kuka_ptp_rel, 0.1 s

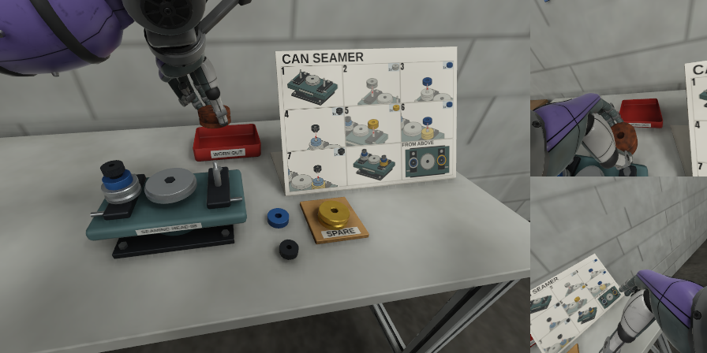R joints 52 69 23 121 -94 74 -106, 496 -299 227, 33 76 -56, 91 -42 -4, 96, tips 15 -12 123, 21 106 124, 4 106 125, -13 107 122. L joints 154 53 -97 113 69 -96 115, 567 229 190, 29 -17 -94, -60 -80 -4, 48, tips 16 -14 124, 24 -77 125, 6 -77 125, -10 -43 56. Torso joints 296. Base. Camera 204 25 343, 78 23 -59, 28 -96 0

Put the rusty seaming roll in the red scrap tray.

L: PTP_REL {A1 -1.28, A2 -1.71, A3 -0.68, A4 -5.49, A5 -0.96, A6 2.09, A7 -2.11}
L: GRIP(33.3)
